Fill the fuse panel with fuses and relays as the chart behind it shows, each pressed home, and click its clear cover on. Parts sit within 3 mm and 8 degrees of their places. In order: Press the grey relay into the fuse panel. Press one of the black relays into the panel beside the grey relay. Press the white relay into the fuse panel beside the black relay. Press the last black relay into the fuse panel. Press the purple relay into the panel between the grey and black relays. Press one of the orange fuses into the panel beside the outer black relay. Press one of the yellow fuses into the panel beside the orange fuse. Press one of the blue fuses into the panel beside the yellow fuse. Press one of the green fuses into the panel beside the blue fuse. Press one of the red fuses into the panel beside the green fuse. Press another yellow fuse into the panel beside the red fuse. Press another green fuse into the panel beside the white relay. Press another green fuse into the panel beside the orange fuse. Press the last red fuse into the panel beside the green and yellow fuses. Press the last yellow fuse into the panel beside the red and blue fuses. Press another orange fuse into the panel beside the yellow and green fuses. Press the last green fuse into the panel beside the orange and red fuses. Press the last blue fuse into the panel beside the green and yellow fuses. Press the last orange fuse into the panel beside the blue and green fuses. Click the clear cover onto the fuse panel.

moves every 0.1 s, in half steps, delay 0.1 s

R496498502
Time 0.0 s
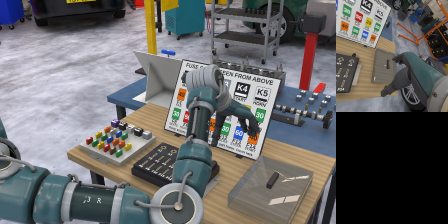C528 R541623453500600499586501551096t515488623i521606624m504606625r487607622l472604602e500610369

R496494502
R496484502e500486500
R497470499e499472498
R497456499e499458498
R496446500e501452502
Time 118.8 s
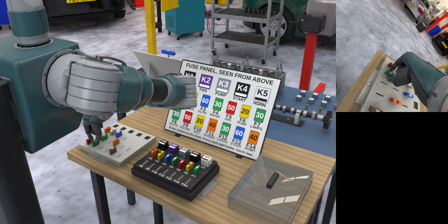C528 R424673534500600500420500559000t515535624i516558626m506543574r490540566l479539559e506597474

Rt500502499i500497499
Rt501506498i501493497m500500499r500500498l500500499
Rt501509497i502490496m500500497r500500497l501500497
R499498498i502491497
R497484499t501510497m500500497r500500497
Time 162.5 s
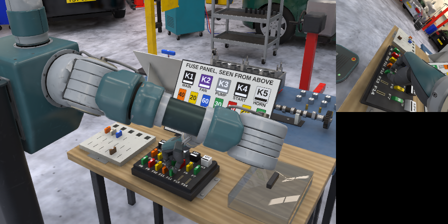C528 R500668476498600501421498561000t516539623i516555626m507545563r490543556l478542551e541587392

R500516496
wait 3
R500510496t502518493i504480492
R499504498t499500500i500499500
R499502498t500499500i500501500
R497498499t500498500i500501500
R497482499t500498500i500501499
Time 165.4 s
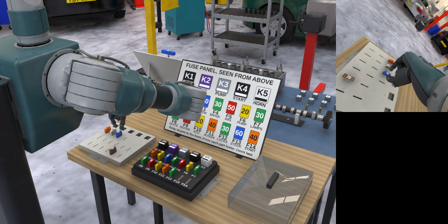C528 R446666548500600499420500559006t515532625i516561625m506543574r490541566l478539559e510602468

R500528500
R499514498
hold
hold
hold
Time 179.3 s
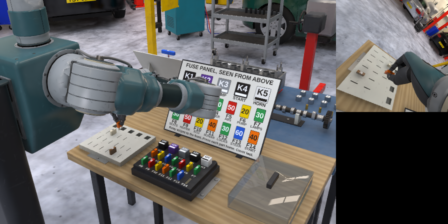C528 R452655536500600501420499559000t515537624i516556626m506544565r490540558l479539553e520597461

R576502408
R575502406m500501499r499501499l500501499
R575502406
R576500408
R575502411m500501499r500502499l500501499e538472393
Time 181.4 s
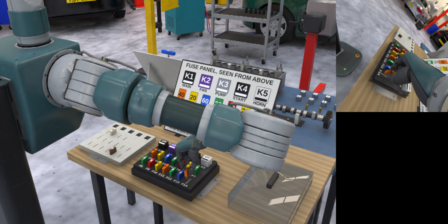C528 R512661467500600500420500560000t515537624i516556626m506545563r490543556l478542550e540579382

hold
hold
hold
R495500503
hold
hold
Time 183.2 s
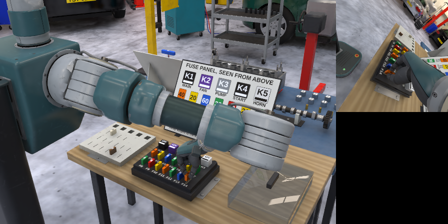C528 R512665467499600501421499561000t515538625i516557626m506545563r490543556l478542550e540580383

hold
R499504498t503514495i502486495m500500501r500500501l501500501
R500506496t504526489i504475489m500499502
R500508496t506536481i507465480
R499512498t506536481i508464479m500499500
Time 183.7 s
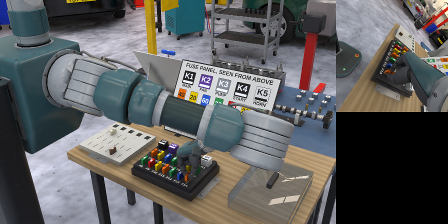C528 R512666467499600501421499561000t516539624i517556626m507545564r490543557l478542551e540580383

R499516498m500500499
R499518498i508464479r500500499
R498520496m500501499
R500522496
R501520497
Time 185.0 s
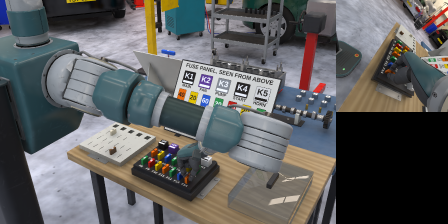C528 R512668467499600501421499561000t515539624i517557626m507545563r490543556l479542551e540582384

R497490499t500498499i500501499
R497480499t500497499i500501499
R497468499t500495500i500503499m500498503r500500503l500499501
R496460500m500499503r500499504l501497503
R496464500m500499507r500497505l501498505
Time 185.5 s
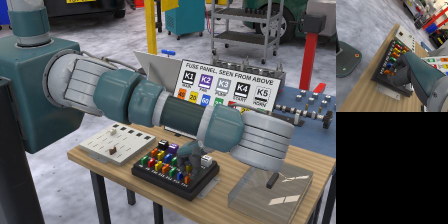C528 R512663467500600501421499561004t515534624i516561625m507544564r490543557l478541552e540579382

R496474500i499500500r500498505l500499503
R498486501i500499500m500500503r500500504l500500502
R498494501m500500502r500501503l500500502
Ri500499500m500500502r500500502
Rr500500502l500500502
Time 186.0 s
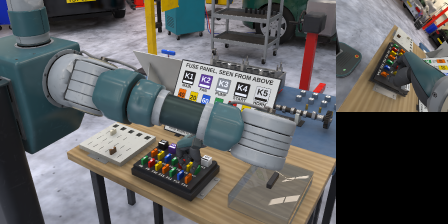C528 R512659467500600501421499561005t515532624i516562625m507543571r490541565l479539557e540578381

Rm500499503
Rt500495501i500506501m499499506
Rt499482503i499521503m499501521
Rt499467501i504533501m498528544r500499500l500500501
Rt500464498i507532498m498550546
Rt501472496i507524496m501559529
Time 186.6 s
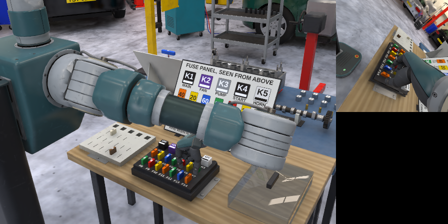C528 R512659467500600501421499561047t514509627i517588628m505554608r490541566l478539559e540578381

Ri505513497m502534508
Rm502519500
hold
R499498498t500507501i501495501m500498500
R513498498t500513501i500489501m500489499
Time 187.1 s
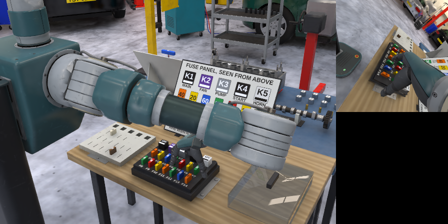C528 R512659467499600501421499561096t515488623i523606624m506606626r490540566l478539559e540578381

R531498496t500516501i500485501m500489500
R559500494t500513500i500488500m500489500
R584500491t499513500i500488500m500488500
R601500489499498498500t499514500i500488500m500488500
R606498489t500514500i500488500m500488500
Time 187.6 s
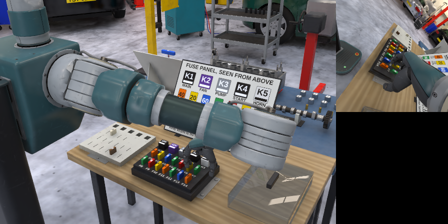C528 R526659466499600501421499561061t515510624i524585625m506587625r490540566l478539559e540577380

R608498490499498498500i500489500m500488500e507502519
R610498489499498498500t501502500i500498500m500498500e508506525
R610498489t501513498i499493499m500493499r500500498l501500499e508510531
R608500488499498498500t500501500i500498500m500496500r500500501l501500500e510514540
R601500489499498498500t500507499i500494499m500494499r499500500e511514546
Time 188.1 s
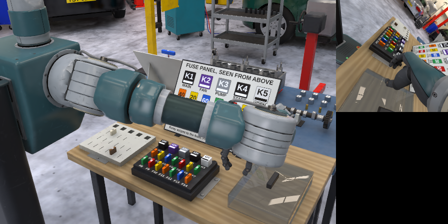C528 R555659463500600500420499559033t516525624i523573625m506574625r490540565l479539559e542579387

R591502490499498498500t499495501i501500500m500499500r500500501l500500501
R574506491499498498500
R559508494
R538512495
R519512498
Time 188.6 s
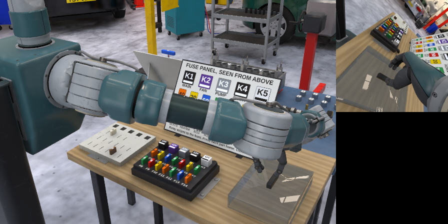C528 R574660461499600500419499558034t515522624i524571625m506571625r490540566l479539560e543583396

R505508497
R500502500
R497500499
hold
hold
hold
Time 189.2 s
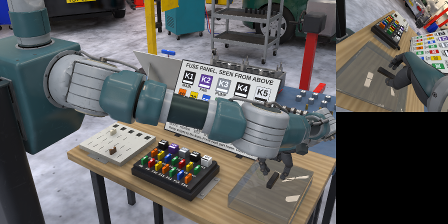C528 R577662461500600500419500558035t515522624i524571625m506571625r490540566l479539560e543584399

R493506499t500506500i500496500m500496500
R490512498500498500500
R490520498m500496500
R495522498t500505500i500496500m500496500
R496520500t500504500m500496500
R497514499t500504500i500496500m500496500
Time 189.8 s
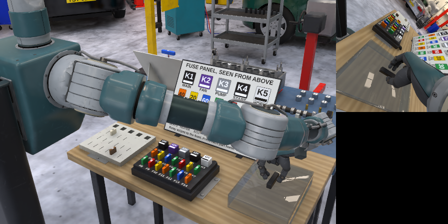C528 R576667460500600500418500557022t515529624i524566625m506566625r490540566l479539560e543587400

Rt500504500i500496500m500496500
R497502499t500504500i500496500m500496500
Rt500505500i500496500m500496500
R496502500t500506499i500496500m500501500
Rt500503499i499500500m500499500
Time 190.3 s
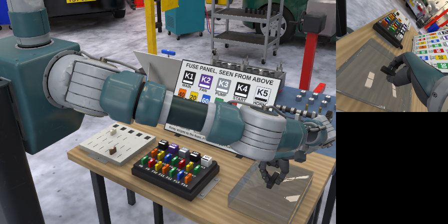C528 R577668460500600500418500558014t515532625i524561626m506562625r490540566l479539560e543587401

Rt501510497i499497499m500496498r500500499l500500499
Rt502518494i498492497m500491497r500500497l500500497
Rt502524491i498488496m499489495l501500497
R496500500r500500497
R496488500r500500497l501501498
R496472500l500500498
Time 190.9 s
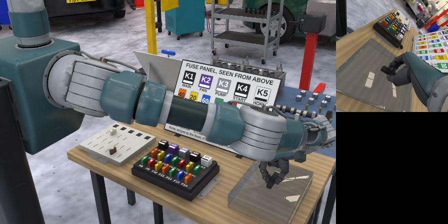C528 R576667460500600500418500557011t515535624i523560625m506560625r490540562l479539556e543587401

R496450500502504499500r500500497l500500498
R495436498502510499500r500500497l500500498
R489430501500522500500e500462458
R480432505500532500500r499501498l500501498e499462452
R464444513501538502500e494464445
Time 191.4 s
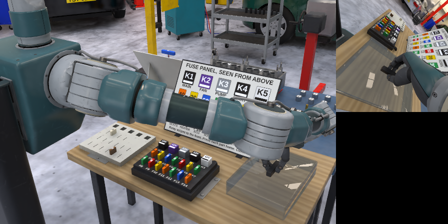C528 R575653461500600500427500568011t515535624i523560625m506560625r490540558l479540553e543579391

R451456519501538502500
R441470524501538502500r500501499l500501499
R437478526500538500500
R434488525500538500500
R435494527500538500500r500501499
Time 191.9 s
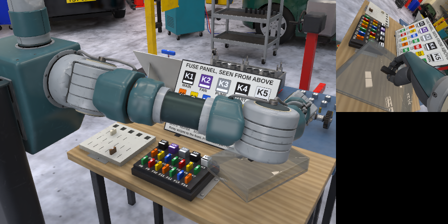C528 R563647466500600500450501587011t515535624i523560625m506560625r490541557l478541552e541573380

R435498527501538502500
R434498525501538502500
R432496526501538502500
R432496526500538500500
R432496528500538500500
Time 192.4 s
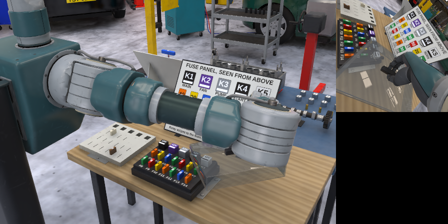C528 R546646473500600499485501599011t515535624i523560625m506560625r490542556l478542551e538571374

R432498528501538502500
R431500527501538502500
R432500526500538500500
R434498525500540500500
R435498527500540500500
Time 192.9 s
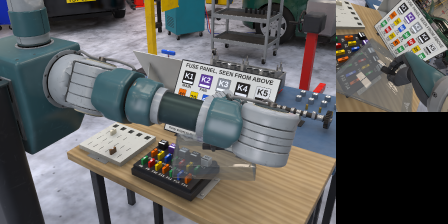C528 R531647479500600500515500599011t515535624i523560625m506560625r490542556l478542551e539573377

R435498527500540500500e512530552
R433498527500538500500
R433498527500538500500
R435500527498538501500
R433504527500532500500
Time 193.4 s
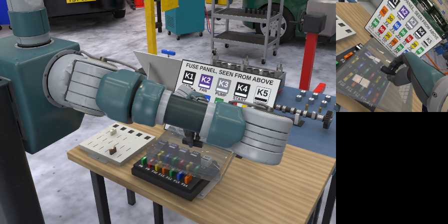C528 R514646487500600500550500586011t515535624i523560625m506560625r490542556l478542551e542585394

R433512527500522500500
R441524521500512500500
R457532516
R475530508
R490522503
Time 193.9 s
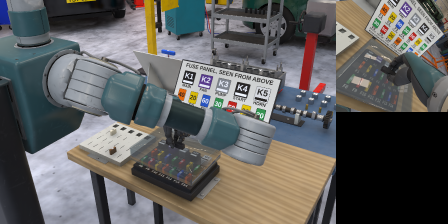C528 R502652492500600501560500580011t515535624i523560625m506560625r490542556l478541551e540596408

R497512499
hold
hold
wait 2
R499500498
R501504497
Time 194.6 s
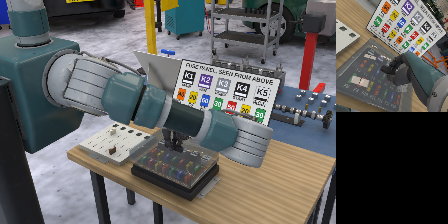C528 R502654492500600500560500580011t515535624i523560625m506560625r490542556l478542551e540597408

R500506496501498502500t501521492r500501499l500500499
R497506499
R497506499500500500500
R496508500e501498502
R497508499e502496499
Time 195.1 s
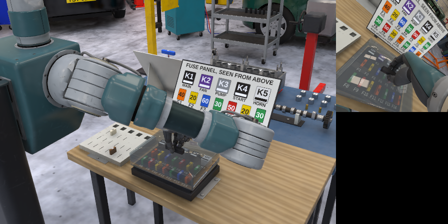C528 R502656492499600501559500581011t514535624i523560625m506560625r490543555l478542551e539597407

R498508501
R497506499
hold
hold
hold
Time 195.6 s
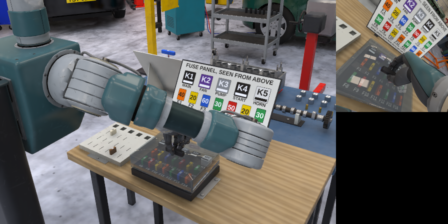C528 R502658492499600501559500581011t514535624i523560625m506560625r490543555l478542551e539597407

R497504499t504529487i498485494m500486494
R497510499t504531486i498484493m500485493
R497514499t504532485
R497516499
R497518499
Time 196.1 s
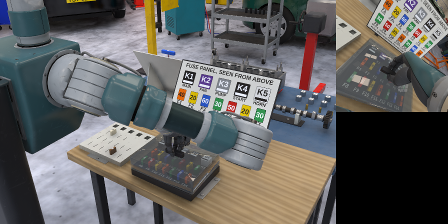C528 R502660492499600501559500581010t515535624i525560625m507560625r490543555l478542551e539598407

R497522499
R497526499t504533484i496485494
R497526499
hold
R499524498
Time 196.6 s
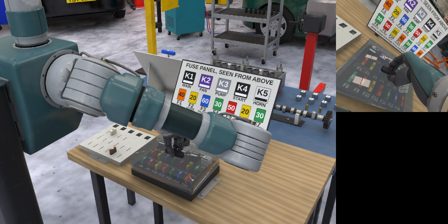C528 R502660492499600502559499581010t514535624i523560625m507560625r490543555l478542551e539599407

R499518498
R499510498
R499504498
R499496498
R497492499
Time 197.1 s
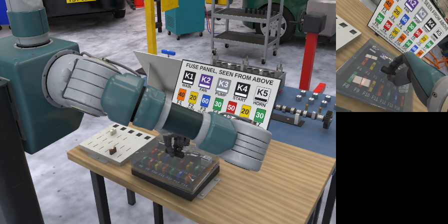C528 R502660492499600501559500581010t514535624i523560625m507560625r490543555l478542551e539599407

R497490499
hold
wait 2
R497496499t502517494i499492497m499492496
R497498499t500499500i500499500m500499500
Ri500501500m500501500
